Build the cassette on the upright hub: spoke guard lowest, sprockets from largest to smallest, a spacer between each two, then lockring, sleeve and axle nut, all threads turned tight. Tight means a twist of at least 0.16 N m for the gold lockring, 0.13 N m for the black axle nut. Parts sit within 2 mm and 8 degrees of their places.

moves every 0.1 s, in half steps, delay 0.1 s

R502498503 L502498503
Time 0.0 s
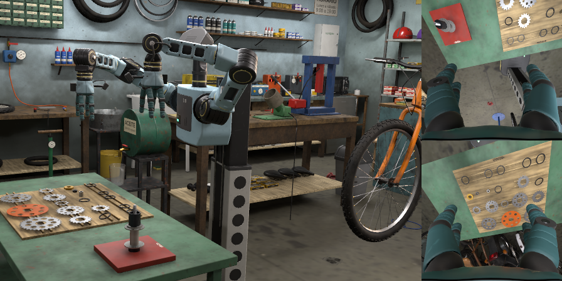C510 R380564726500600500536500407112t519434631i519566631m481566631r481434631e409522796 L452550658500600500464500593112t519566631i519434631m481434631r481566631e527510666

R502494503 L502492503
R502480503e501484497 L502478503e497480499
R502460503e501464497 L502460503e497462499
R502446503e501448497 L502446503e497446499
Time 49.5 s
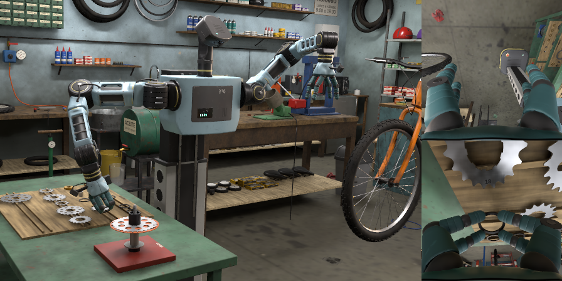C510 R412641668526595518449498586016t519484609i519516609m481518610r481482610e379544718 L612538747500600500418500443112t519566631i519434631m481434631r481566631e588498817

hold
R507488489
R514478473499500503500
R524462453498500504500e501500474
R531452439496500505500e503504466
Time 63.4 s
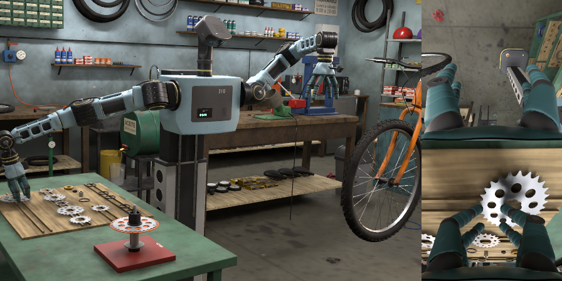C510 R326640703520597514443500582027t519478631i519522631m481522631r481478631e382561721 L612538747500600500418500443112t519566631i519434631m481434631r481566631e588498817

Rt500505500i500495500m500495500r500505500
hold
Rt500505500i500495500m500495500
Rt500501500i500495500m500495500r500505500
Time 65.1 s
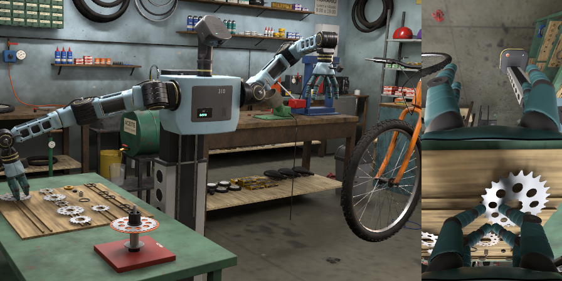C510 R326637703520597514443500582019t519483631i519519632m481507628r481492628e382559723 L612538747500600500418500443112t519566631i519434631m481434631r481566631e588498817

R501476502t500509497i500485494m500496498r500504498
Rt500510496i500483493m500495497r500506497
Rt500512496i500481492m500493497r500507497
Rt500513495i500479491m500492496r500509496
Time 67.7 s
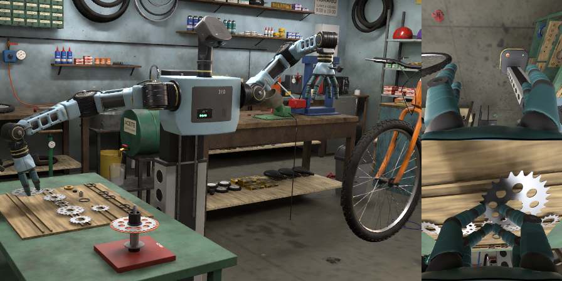C510 R344628685523596514451499587019t519483631i519519632m481506627r481494627e381554731 L612538747500600500418500443112t519566631i519434631m481434631r481566631e588499817

R555480451501510497500
R555478451502508496500
R555478448502508496500
R555480448502508496500
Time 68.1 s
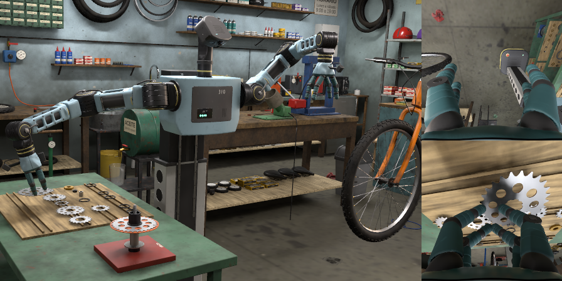C510 R353625677525596514456498590019t519483631i519519632m481506627r481494627e381553729 L612538747500600500418500443112t519566631i519434631m481434631r481566631e588499817

R555480448501510497500e498504485
R554480449501510497500e499506482
R554480449501510497500e498508478
R555480448502508496500
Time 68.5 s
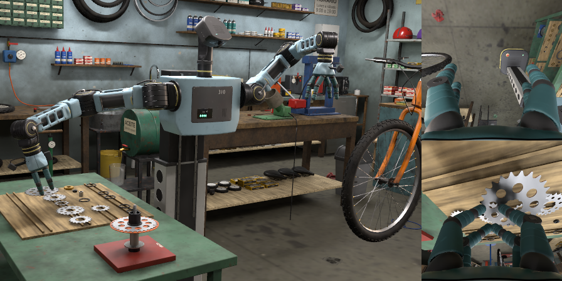C510 R362621668527595513461498592019t519483631i519519632m481506627r481494627e381553727 L612538747500600500418500443112t519566631i519434631m481434631r481566631e588498817

R554480449502508496500
R555480448501508497500
R554478449501510497500
R556478450501510497500
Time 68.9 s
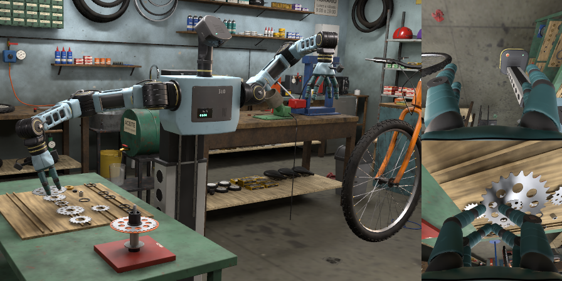C510 R371618659530595513466498594019t519483631i519519632m481506627r481494627e380553722 L612538747500600500418500443112t519566631i519434631m481434631r481566631e588498817

R555480451501510497500e499506468
R555480451501508497500
R554480449501508497500
R554478449501508497500
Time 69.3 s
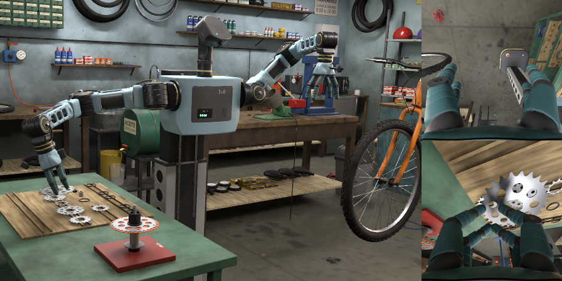C510 R380615650532594512471498596019t519483631i519519632m481506627r481494627e380553717 L612538747500600500418500443112t519566631i519434631m481434631r481566631e588499817

R554480449502510496500
R555480451502510496500e504500460
R555480451501510497500e505502457
R555480451501508497500e507504461
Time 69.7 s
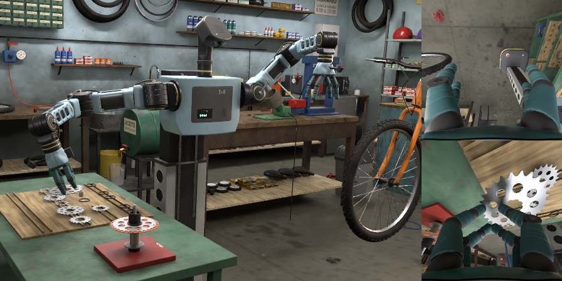C510 R389612642534593512476497597019t519483631i519519632m481506627r481494627e381552710 L612538747500600500418500443112t519566631i519434631m481434631r481566631e588498817

R554478449501508497500e508498458
R554478449500510496500
R554478449500510496500
R555480451501510497500
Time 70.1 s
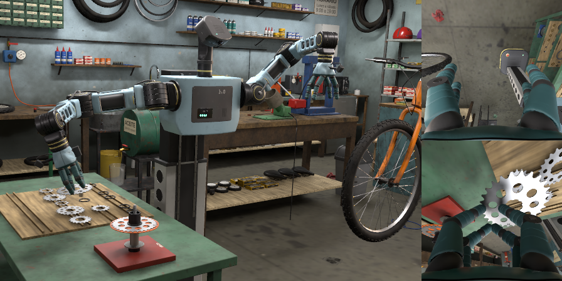C510 R398609633536593510481497598019t519483631i519519632m481506627r481494627e382552702 L612538746500600500418500443112t519566631i519434631m481434631r481566631e588498817

R555480451501508497500
R555480451501508497500
R553478452501510497500
R553478452501510497500
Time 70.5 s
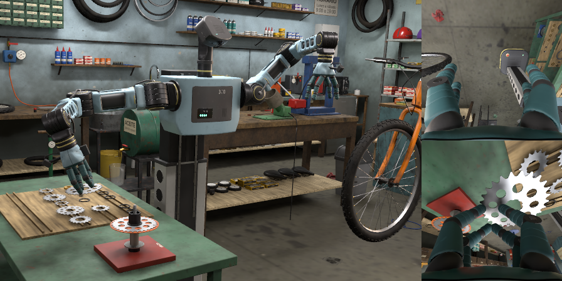C510 R407606624538592509486496599019t519483631i519519632m481506627r481494627e384549694 L612538746500600500418500443112t519566631i519434631m481434631r481566631e588498817

R553478452501510497500
R555480451500510496500
R555480451500508496500
R555482451499508498500
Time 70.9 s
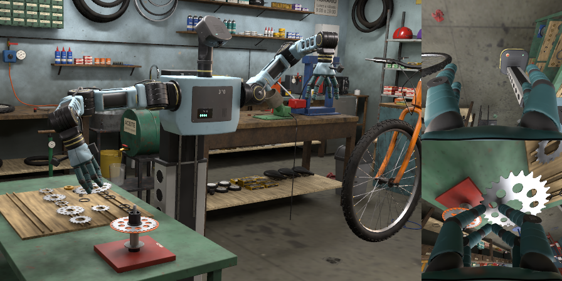C510 R416603615540591508491496600019t519483631i519519632m481506627r481494627e388547686 L612538746500600500418500443112t519566631i519434631m481434631r481566631e588498817

R555482451499510498500
R555484451499510498500
R555486451500510496500
R555490451500508496500
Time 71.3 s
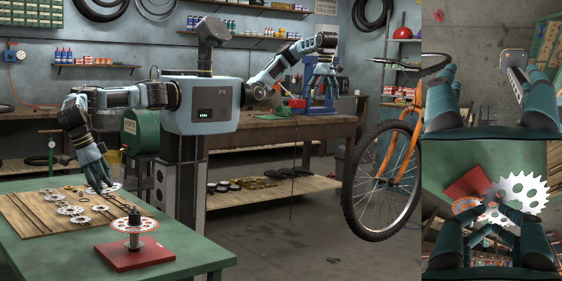C510 R426600607542591506496496600019t519483631i519519632m481506627r481494627e393544678 L612538746500600500418500443112t519566631i519434631m481434631r481566631e588499817

R554492449501510497500
R555494448501510497500
R555494448499510498500
R556494450498510497500e551484453
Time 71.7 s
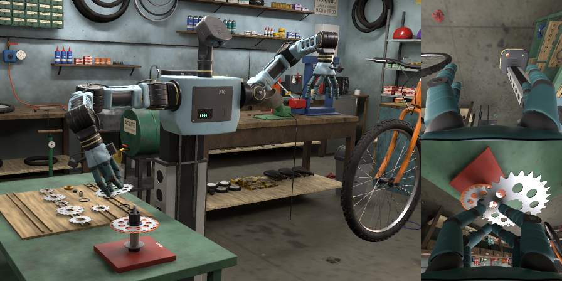C510 R436599596544590504502495600019t519483631i519519632m481506627r481494627e400542670 L612538746500600500418500443112t519566631i519434631m481434631r481566631e588499817

R555496451498508497500e555484456
R553504452498508497500
R550514454499508498500
R541528464499510498500
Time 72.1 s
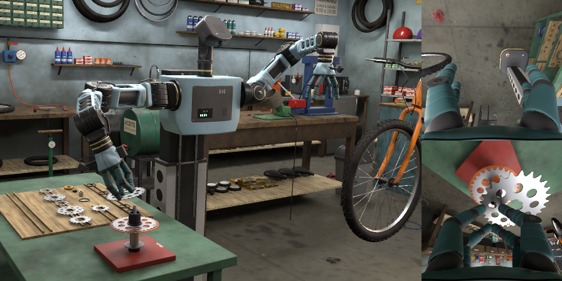C510 R444600589546589502506495600019t519483631i519519632m481506627r481494627e409540662 L612538746500600500418500443112t519566631i519434631m481434631r481566631e588499818

R530542475499510498500
R516548488
R505544497
R500530500
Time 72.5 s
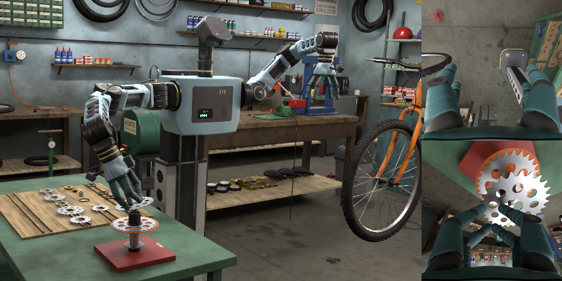C510 R449607584547588500511495599019t519483631i519519632m481506627r481494627e414542659 L613538746500600500418500443112t519566631i519434631m481434631r481566631e588499818

R499514503500500500500
hold
hold
hold
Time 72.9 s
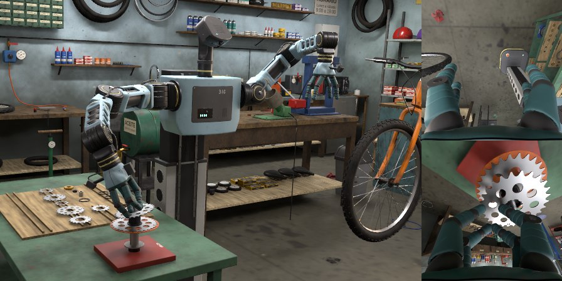C510 R449609584547588500511495599019t519483631i519519632m481506627r481494627e415543659 L612538746500600500418500443112t519566631i519434631m481434631r481566631e588499818

hold
hold
R499496505
hold
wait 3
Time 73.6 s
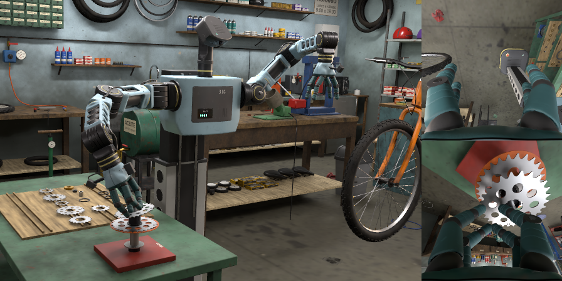C510 R449609584547588500511495599019t519483631i519519632m481506627r481494627e415543659 L612538746500600500418500443112t519566631i519434631m481434631r481566631e588499818

R498498504
R498498504499500498500
R498500504
hold
R499502503
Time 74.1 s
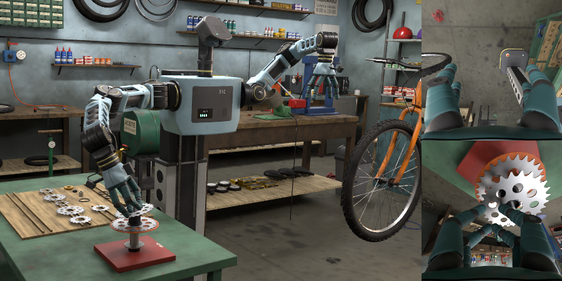C510 R449610585547588499511495599019t519483631i519519632m481506627r481494627e414543659 L612538746500600500418500443112t519566631i519434631m481434631r481566631e588499818

R499502503
R502502503
R505500501
R507500503500500507500
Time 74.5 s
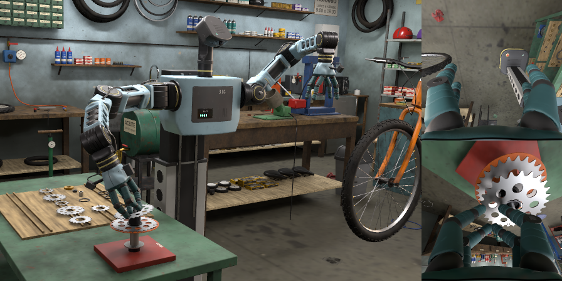C510 R449610584547588499511495599019t519483631i519519632m481506627r481494627e414543659 L612538746500600500418500443112t519566631i519434631m481434631r481566631e588499818

R507498503498500515500
R507498503497500523500
R507498503497502523500
R505498504499502517500
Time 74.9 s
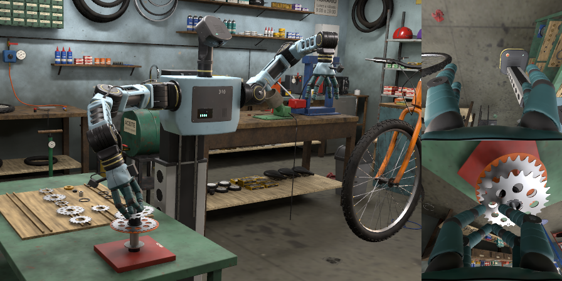C510 R450611584538592498511497599019t519483631i519519632m481506627r481494627e415542659 L612538746500600500418500443112t519566631i519434631m481434631r481566631e588499818

hold
R500498504499500503500
hold
hold
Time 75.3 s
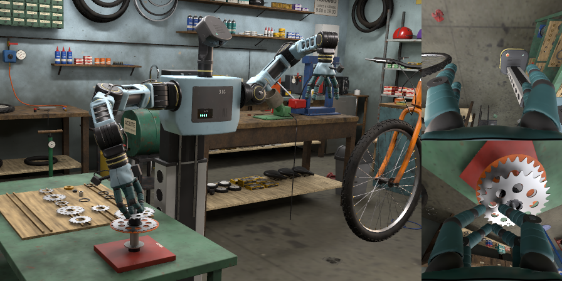C510 R450611585534594497511499599019t519483631i519519632m481506627r481494627e414541659 L612538746500600500418500443112t519566631i519434631m481434631r481566631e588499818

hold
R501498502t500513495i500479491m500492496r500507496
Rt500506498i500488495m500501500r500499500
Rt500499500i500498499m500511503r500489503
Rt500496500i500502499m500515503r500486503
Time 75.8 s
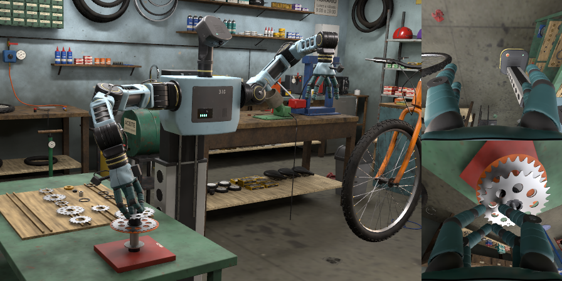C510 R450611584535594497511498599019t519483631i519519632m481508628r481491628e415541659 L612538746500600500418500443112t519566631i519434631m481434631r481566631e588499818

Rr500488503
hold
Rm500503501
R498496501
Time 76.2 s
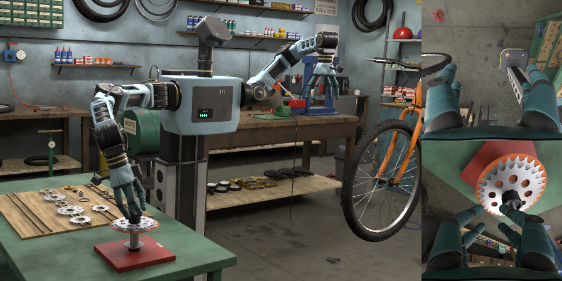C510 R450611584535594497512498599025t519479631i519520631m481520631r481480631e415541659 L613538746500600500418500443112t519566631i519434631m481434631r481566631e588499818

R500490500
R500480500
R501470502
R499460503
R498456504
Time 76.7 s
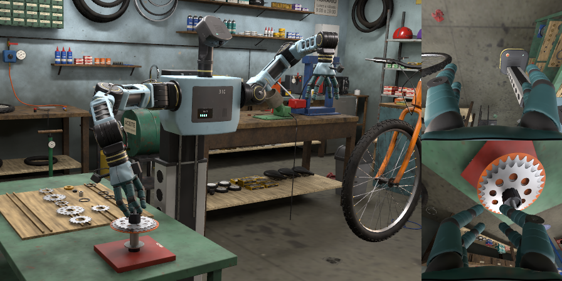C510 R450608584535594497511499599025t519479631i519520631m481521631r481480631e414540659 L613538746500600500418500443112t519566631i519434631m481434631r481566631e588499818

R499454503
R500462504
hold
hold
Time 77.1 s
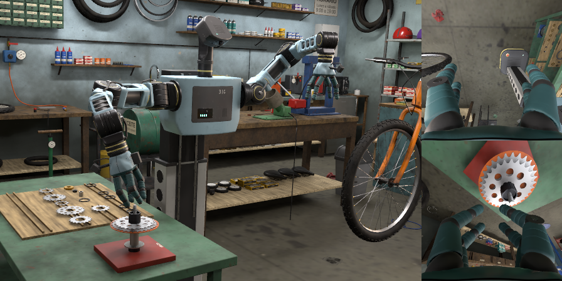C510 R450601584535594497512499599025t519479631i519520631m481521631r481480631e413538660 L612538747500600500418500443112t519566631i519434631m481434631r481566631e588499818

hold
hold
B502502496
B509508485
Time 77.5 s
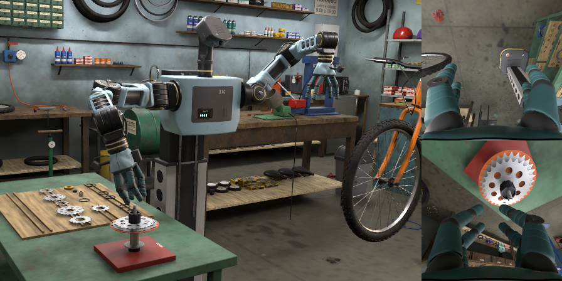C510 R449600584535594497512498599025t519479631i519520631m481521631r481480631e413538660 L613538746500600500417500444112t519566631i519434631m481434631r481566631e588499817

R501498502 B520517469
B530526453
B538533441
B543537432
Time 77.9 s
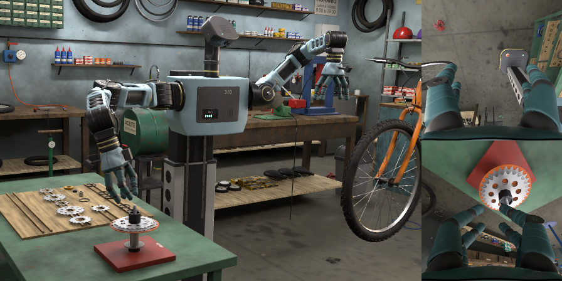C510 R441600587534594493524499597025t519479631i519520631m481521631r481480631e415538666 L623538727500600500411500454112t519566631i519434631m481434631r481566631e608499800

B546538428
B546537429
B542535435
B535530445
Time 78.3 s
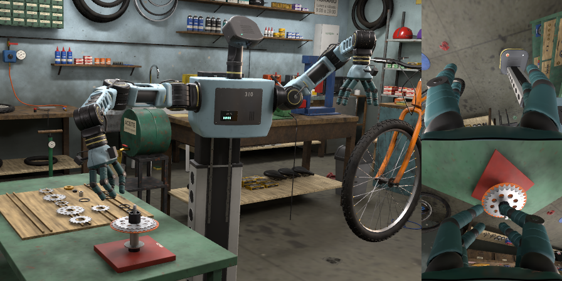C510 R430600591532594487543498590025t519479631i519520631m481521631r481480631e419538675 L636538692500600500404500473112t519566631i519434631m481434631r481566631e635498768

B526523458
B516514474
hold
hold
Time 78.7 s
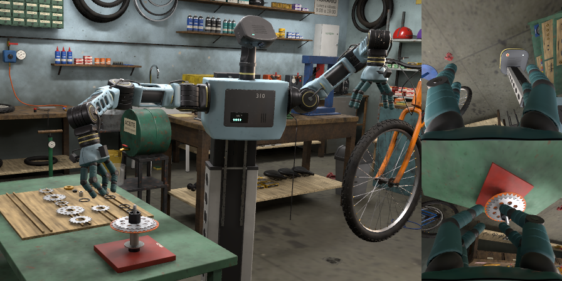C510 R425600594531594484550499586025t519479631i519520631m481521631r481480631e421538679 L639538678500600500402500481112t519566631i519434631m481434631r481566631e645499753

hold
hold
hold
hold
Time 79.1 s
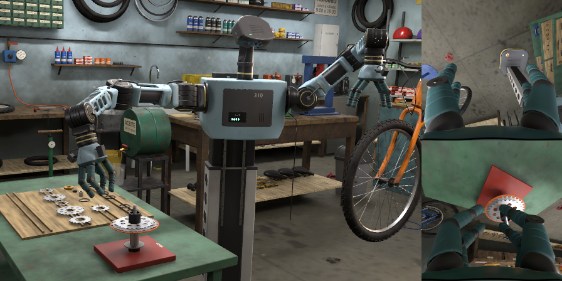C510 R424600595531594484550498586025t519479631i519520631m481521631r481480631e421538678 L638538678500600500402500481112t519566631i519434631m481434631r481566631e644498753

hold
hold
hold
hold
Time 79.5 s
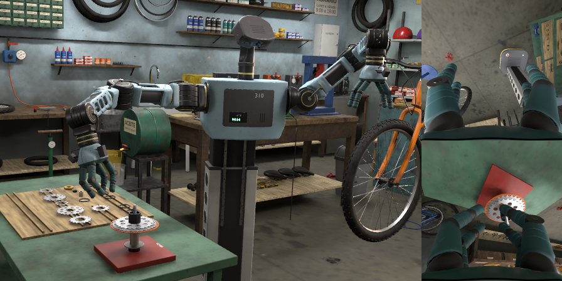C510 R424600595531594484550498586025t519479631i519520631m481521631r481480631e421538678 L638538678500600500402500481112t519566631i519434631m481434631r481566631e644499753

hold
hold
Rt500497501i500504501m500504501r500496501
Rt500484504i500516504m500516504r500484504
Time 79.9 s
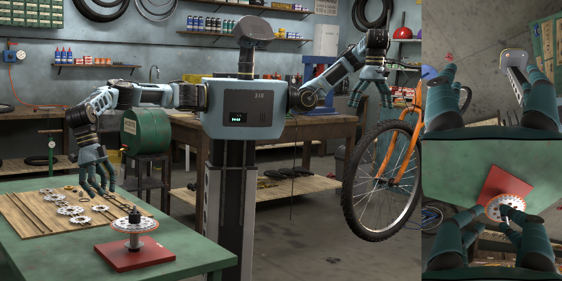C510 R424600595531594484550498586029t519477632i519522631m481523632r481477631e421538678 L639538678500600500402500481112t519566631i519434631m481434631r481566631e644499753

Rt500470503i500532503m500532503r500468503
Rt500462499i500539499m500539499r500461499
Rt500471496i500531496m500531496r500469496
Ri500518496r500482496
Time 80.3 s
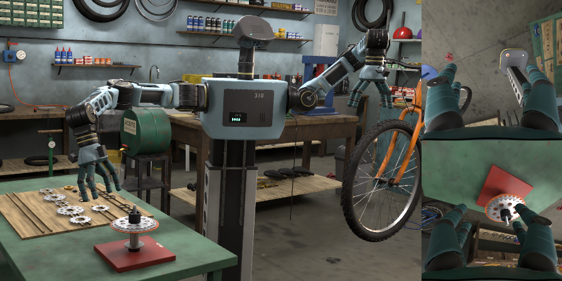C510 R424600595531594484550498586102t519440633i519558633m481558633r481442633e421538678 L639538678500600500402500481112t519566631i519434631m481434631r481566631e644499753

Ri500508498r500492498
Rt500498500
Rt500501500i500498500m500498500r500502500
R502498515501500502500t500513500i500488500m500488500r500512500
R504498535t500512500i500488500m500488500r500512500
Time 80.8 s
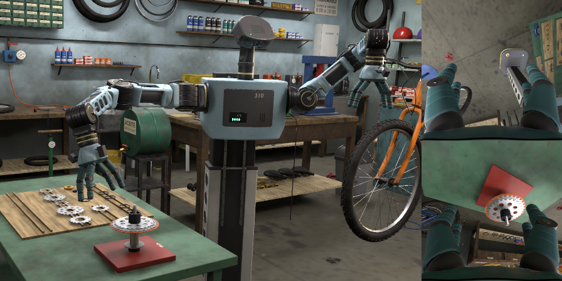C510 R424600595531594484550498586112t519435631i519564631m481564631r481436631e421538679 L639538678500600500402500481112t519566631i519434631m481434631r481566631e644499753

R506500561503500505500t500511500i500489500m500489500r500511500
R509500585504500507500t500511500i500489500m500489500r500511500
R511500608505498509500t500512496i500489497m500489498r500511498
R513502623506498510500t500511491i500489492m500489493r500511493
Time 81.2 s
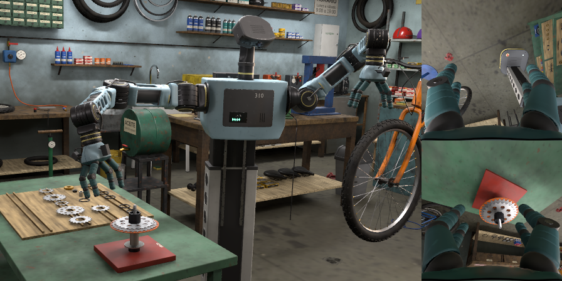C510 R425601604528595485551499586080t519452631i519549631m481549631r481451631e414540691 L639538678500600500402500481112t519566631i519434631m481434631r481566631e644499753

R512508630506498510500t500517482i500486485m500487486r500513486
R514516629507498512500t500514485i500485484m500485483r500515483
R513530627509498511500t500510489i500487487m500487486r500513486e486542601
R514548625509498511500t500503496i500491491m500491490r500509490e494538599
